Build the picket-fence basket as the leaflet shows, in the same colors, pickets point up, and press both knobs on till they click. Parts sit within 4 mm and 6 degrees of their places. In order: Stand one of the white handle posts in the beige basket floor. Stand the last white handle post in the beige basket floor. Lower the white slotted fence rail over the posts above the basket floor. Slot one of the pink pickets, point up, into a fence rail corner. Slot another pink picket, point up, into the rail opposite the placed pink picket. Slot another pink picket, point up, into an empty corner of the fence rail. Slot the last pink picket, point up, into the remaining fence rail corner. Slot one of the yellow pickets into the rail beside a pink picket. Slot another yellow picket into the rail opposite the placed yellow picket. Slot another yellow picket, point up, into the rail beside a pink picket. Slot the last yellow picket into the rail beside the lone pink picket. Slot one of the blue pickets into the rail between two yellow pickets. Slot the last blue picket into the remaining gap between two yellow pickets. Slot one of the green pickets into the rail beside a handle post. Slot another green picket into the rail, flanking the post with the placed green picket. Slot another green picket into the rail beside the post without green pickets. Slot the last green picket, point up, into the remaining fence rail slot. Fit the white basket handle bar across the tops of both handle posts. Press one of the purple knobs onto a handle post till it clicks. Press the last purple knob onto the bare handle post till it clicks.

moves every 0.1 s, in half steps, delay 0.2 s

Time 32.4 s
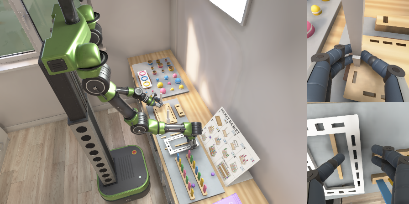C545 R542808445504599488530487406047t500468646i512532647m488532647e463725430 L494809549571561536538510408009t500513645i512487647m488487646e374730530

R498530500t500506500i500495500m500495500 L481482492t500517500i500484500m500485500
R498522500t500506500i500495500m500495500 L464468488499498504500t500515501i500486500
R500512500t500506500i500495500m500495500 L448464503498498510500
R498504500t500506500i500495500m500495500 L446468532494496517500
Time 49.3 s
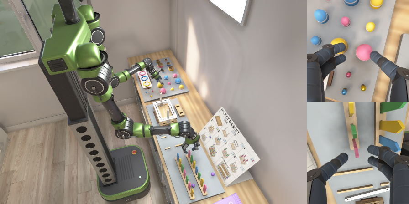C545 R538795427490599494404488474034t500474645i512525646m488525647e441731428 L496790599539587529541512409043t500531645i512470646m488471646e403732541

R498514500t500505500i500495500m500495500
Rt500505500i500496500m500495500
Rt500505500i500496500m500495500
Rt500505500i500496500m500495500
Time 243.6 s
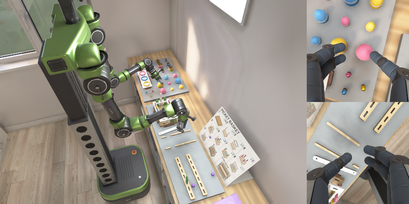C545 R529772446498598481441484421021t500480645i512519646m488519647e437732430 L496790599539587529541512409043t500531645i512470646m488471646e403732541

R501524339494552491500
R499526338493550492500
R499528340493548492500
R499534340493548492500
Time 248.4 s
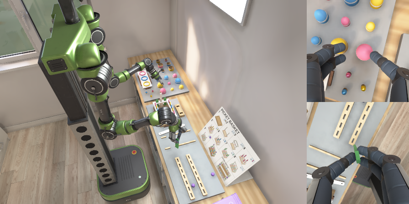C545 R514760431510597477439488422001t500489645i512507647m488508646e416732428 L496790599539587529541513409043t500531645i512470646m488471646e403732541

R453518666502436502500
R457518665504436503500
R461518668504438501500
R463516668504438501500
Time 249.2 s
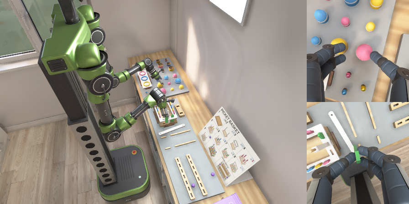C545 R502765482522597488501487401001t500489645i512507647m488508646e420733425 L496790599539587529541513409043t500531645i512470646m488471646e403732541

R482574566502472502500
R487572532
R494552511
R496530501
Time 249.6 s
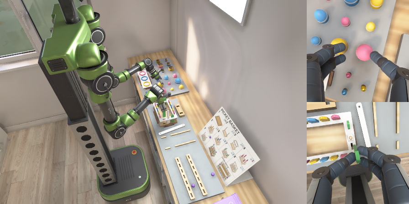C545 R498774500523597492522487403001t500489645i512507647m488508646e427733429 L496790599539587529541512409043t500531645i512470646m488471646e403732541

hold
R498502500502500498500
hold
hold
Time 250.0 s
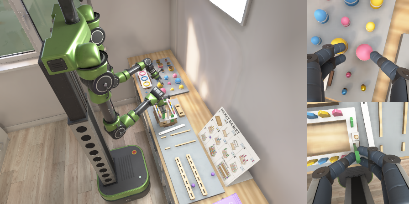C545 R498780501523597493523488404001t500489645i512507647m488508646e427733429 L496790599539587529541512409043t500531645i512470646m488471646e403732541

R500502498500504500500
R500506498500508498500
R502510498500508498500
R500512498
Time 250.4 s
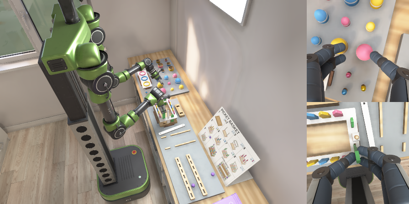C545 R498780501523597493521488403001t500489645i512507647m488508646e426733429 L496790599539587529541512409043t500531645i512470646m488471646e403732541

R498516498500502500500
R498524498
R498538498
R498552500
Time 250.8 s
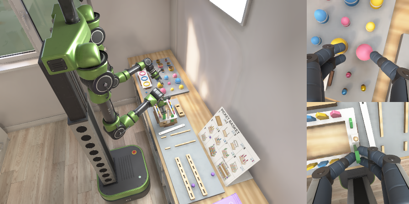C545 R498783501523597493519488403001t500489645i512507647m488508646e426733429 L496790599539587529541512409043t500531645i512470646m488471646e403732541

R498556500
R496552499
R498540500
R498532498
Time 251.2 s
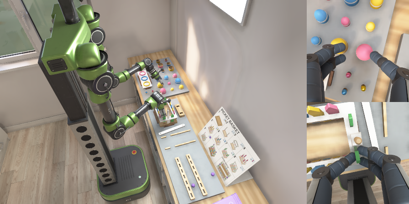C545 R498792501523597492519488403001t500489645i512507647m488508646e426733429 L496790599539587529541512409043t500531645i512470646m488471646e403732541

R498526498
R498522498
R498516498
hold
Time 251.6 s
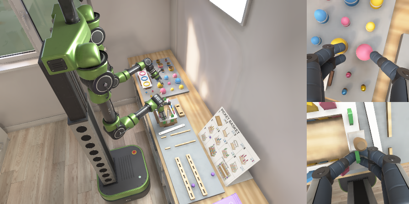C545 R498797501523597493519488403001t500489645i512507647m488508646e426733429 L496790599539587529541512409043t500531645i512470646m488471646e403732541

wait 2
Rt500507497i500494497m500494498
R498500500t500502499i500498499m500498499
R498502500t500499500i500501500m500501500
R498498500t500498500i500502500m500502500
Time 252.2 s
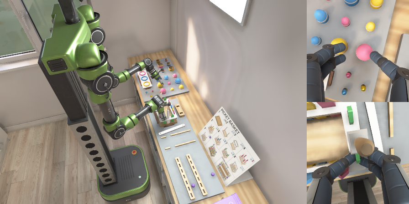C545 R498798501523597493519488403001t500489645i512507647m488508646e426733429 L496790599539587529541512409043t500531645i512470646m488471646e403732541

R498476500t500497500i500503500m500503500
R498448498t500496500i500504500m500504500
R500416498t500488500i500514500m500513500
R498394498500500502500t500486500i500516500m500516500
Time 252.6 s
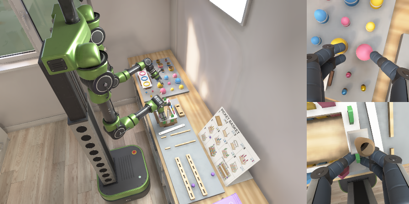C545 R498796501523597493519488403007t500486645i512510647m488511647e426733428 L496790599539587529541512409043t500531645i512470646m488471646e403732541

R500372498501496504500i500514500
R505360495502494509500
R529366479502492511500
R550386455502490511500
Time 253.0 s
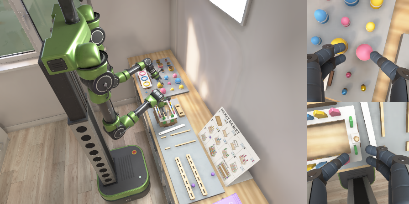C545 R498781501523597493520488403033t500474645i512524647m488524647e426733429 L496790599539587529541512409043t500531645i512470646m488471646e403732541

R545426420501488513500
R519464390501488513500
R468494379501488513500
R426516384501488513500
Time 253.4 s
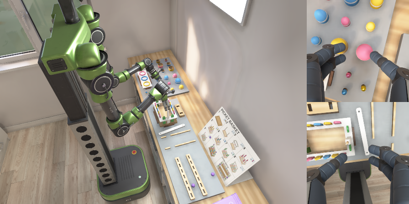C545 R505761493516599496527492404038t500472645i512527647m488527647e432732432 L496790599539588529541512409043t500531645i512470646m488471646e403732541

R409552405501488513500
R417588426501488513500
R443624451501488513500
R469644473501490513500
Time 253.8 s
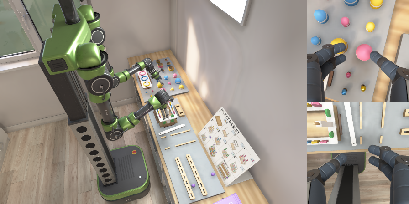C545 R496763476510599499533495406038t500472645i512527647m488527647e421733426 L496790599539587529541512409043t500531645i512470646m488471646e403732540

R486652489500490512500
R495648495500492510500
R496630497501494506500
R496610497
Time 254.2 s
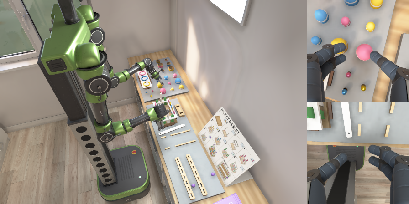C545 R489789470502600500540499408038t500472645i512527647m488527647e415732424 L496790599539587529541512409043t500531645i512470646m488471646e404732541

R496584499
R498562500
R500536500
hold
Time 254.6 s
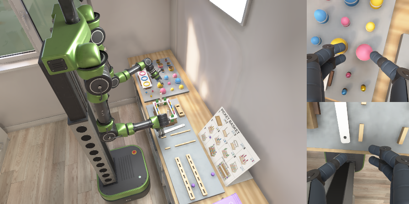C545 R488807470500600500542500409038t500472645i512527647m488527647e417732425 L496790599539587529541512409043t500531645i512470646m488471646e403732541

hold
hold
hold
R494514499500498500500
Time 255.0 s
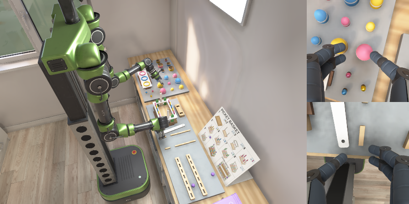C545 R489811470500600500542500409038t500472645i512527647m488527647e418732425 L496790599539587529541512409043t500531645i512470646m488471646e403732541

R494528499
R494536499
R496532499
R498522500
R500514500
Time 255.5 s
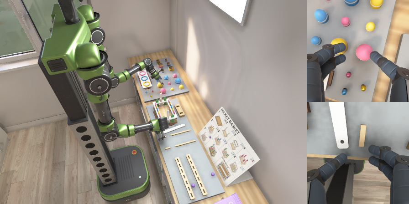C545 R488814470500600500542500409038t500472645i512527647m488527647e419732425 L496790599539587529541512409043t500531645i512470646m488471646e403732541

R504506501
R511502504
R521500508
R528500512
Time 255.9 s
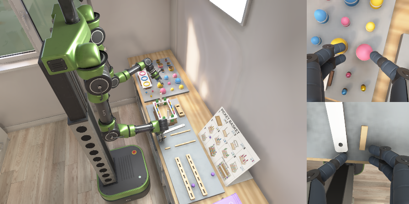C545 R488817470500600500542500409038t500472645i512527647m488527647e420733426 L496790599539587529541512409043t500531645i512470646m488471646e403732541

R534500513
R536498514
R525498509
hold
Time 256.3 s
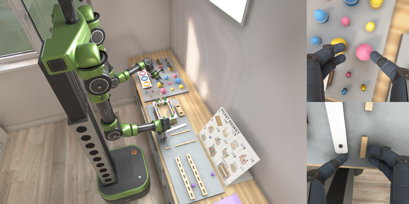C545 R493818472500600500542500409038t500472645i512527647m488527647e424733427 L496790599539587529541512409043t500531645i512470646m488471646e403732541

R500492500
R495482497
R493470496
R495464497
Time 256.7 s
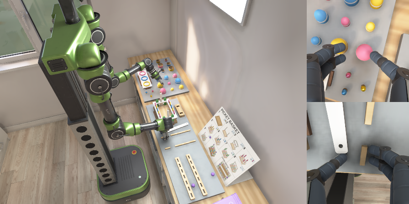C545 R496817473500600500542500409038t500472645i512527647m488527647e427733428 L496790599539587529541512409043t500531645i512470646m488471646e403732541

R496470497
hold
hold
hold
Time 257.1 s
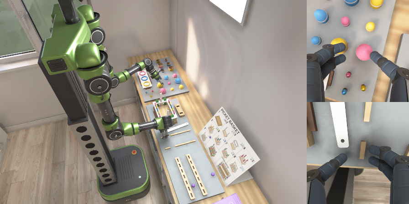C545 R495812473500600500542500409038t500472645i512527647m488527647e425733428 L496790599539587529541512409043t500531645i512470646m488471646e403732541

hold
R500480500
R500464500
R498454500
R498458500
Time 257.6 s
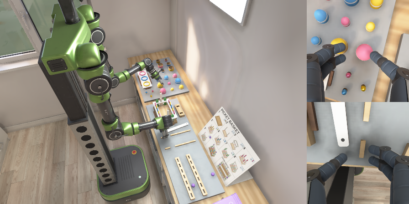C545 R495810473500600500542500409038t500472645i512527647m488527647e424733427 L496790599539587529541512409043t500531645i512470646m488471646e403732541

R498472500
hold
hold
R498498498
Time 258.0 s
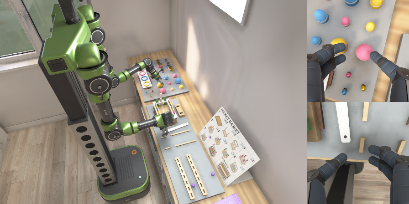C545 R495804473500600500542500409038t500472645i512527647m488527647e423733427 L496790599539587529541512409043t500531645i512470646m488471646e403732541

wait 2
Rt500498502i500502501m500503501
Rt500486504i500514503m500514503
Rt500470504i500526503m500526503
Rt500461500i500539500m500539500
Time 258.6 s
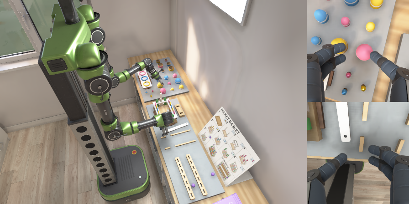C545 R495804473500600500542500409040t500471646i512528647m488528647e423733427 L496790599539587529541512409043t500531645i512470646m488471646e403732541

Rt500469497i500535497m500535497
Rt500479496
hold
hold
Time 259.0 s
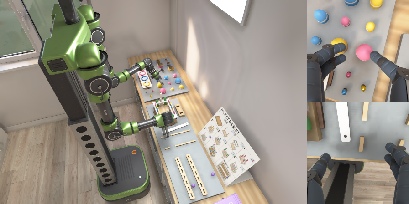C545 R495804473500600500542500409112t500435648i512563649m488564649e423733427 L496790599539587529541512409043t500531645i512470646m488471646e403732541

hold
R512486509t500508500i500492500m500492500
R525470516t500512500i500488500m500489500
R536454522i500489500m500489500
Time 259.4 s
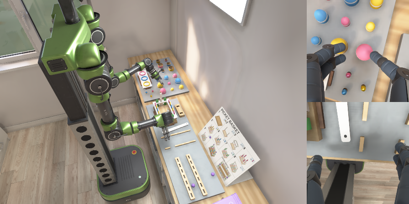C545 R495803473500600500542500409126t500426646i512572647m488572647e423733427 L496790599539587529541512409043t500531645i512470646m488471646e403732541

R537446520t500510499i500490499m500490499
R535440520t500510499i500490499m500490499
R531438517t500511500i500489500m500489500
R529436516t500512500i500488500m500488500
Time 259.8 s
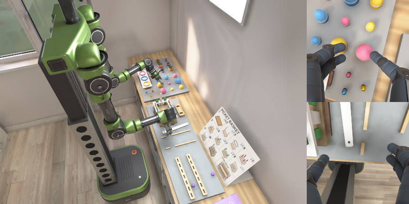C545 R501797476500600500542500409102t500439646i512558647m488559647e428733429 L496790599539587529541512409043t500531645i512470646m488471646e403732541

R528436514500502500500t500512498i500488496m500488497
R528434514t500512494i500488492m500488493
R528434514t500512489i500487486m500487487
R527436516498502500500t500513486i500488488m500488487
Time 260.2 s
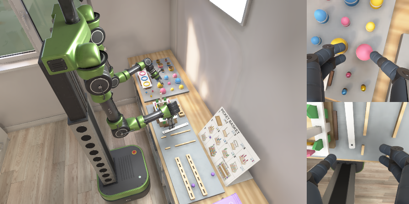C545 R507785479500600500542500409069t500455644i512541643m488542644e434732431 L496790599539587529541512409043t500531645i512470646m488471646e403732541

R529436516t500512489i500489491m500489490
R531438517t500511494i500491497m500491496
R533438519t500500499i500500498m500500498
R537442520500502500500t500505498i500496499m500496499
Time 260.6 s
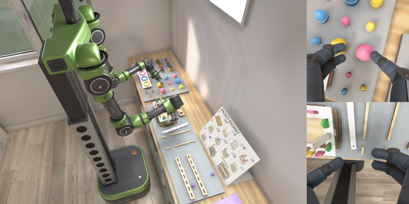C545 R512774482500600499541499409040t500470630i512527631m488528631e440731434 L496790599539587529541512409043t500531645i512470646m488471646e403732541

R538444522t500502499i500499499m500499499
R544450525t500506498i500496499m500496499
R547456528500502500500t500506498i500495499m500495499
R552470533t500501500i500500501m500500501
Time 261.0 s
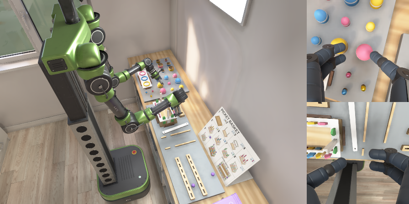C545 R518766485500600499540499409035t500474629i512525630m488526630e446730437 L496790599539587529541512409043t500531645i512470646m488471646e403732541

R554484534500502498500t500502500i500498500m500498500
R554502536500502498500t500498502i500501501m500501501
R552516533
R541534527498502500500t500498501
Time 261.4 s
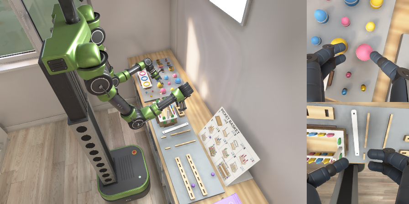C545 R527761491500600499539499408029t500477628i512523630m488523630e456727441 L496790599539587529541512409043t500531645i512470646m488471646e403732541

R531550519
R516562510
R507568504500502498500
R500570500
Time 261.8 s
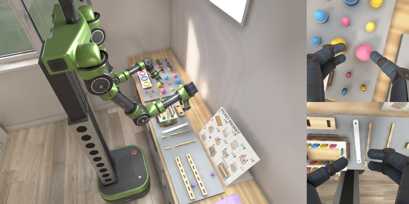C545 R534769496500600498538498408031t500475630i512523630m488524630e463723445 L496790599539587529541512409043t500531645i512470646m488471646e403732540

R498570498500502498500
R496572497
R498570498
R498572498
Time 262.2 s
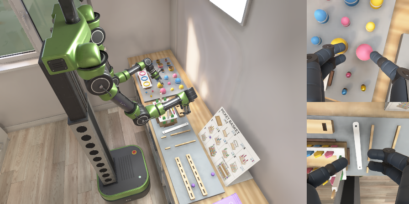C545 R535779496501600498538498407032t500475630i512523630m488524630e462724445 L496790599539587529541512409043t500531645i512470646m488471646e403732540

R498570500
R498570498
R498570500
R498570498
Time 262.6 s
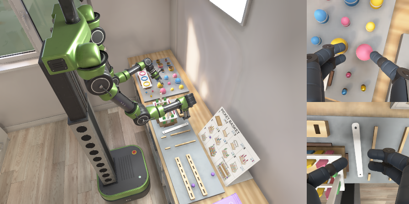C545 R535793496501600498537498407032t500475630i512523630m488524630e463723445 L496790599539587529541512409043t500531645i512470646m488471646e403732540

R498570500
R498570498
R498568500
R498562500
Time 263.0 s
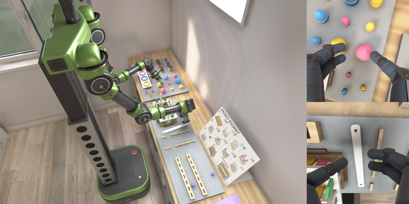C545 R535805496501600498537498407032t500475630i512523630m488524630e466721447 L496790599539587529541512409043t500531645i512470646m488471646e403732540

R496552499
R498532498
R498516498
hold
